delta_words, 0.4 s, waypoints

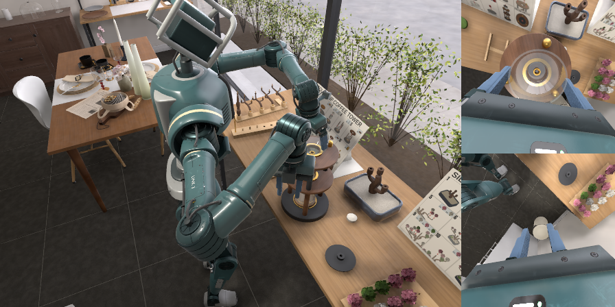R 114 622 546, 0 100 0, 96 0 -27, 36. L 250 686 850, 23 97 11, 42 0 -91, 105. Base. Camera 1053, -4 66 75, 100 7 0

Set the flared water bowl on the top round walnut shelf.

R away 1 tipaway 0 open 1 L down 2 tipaway 0 open 5 B500500500
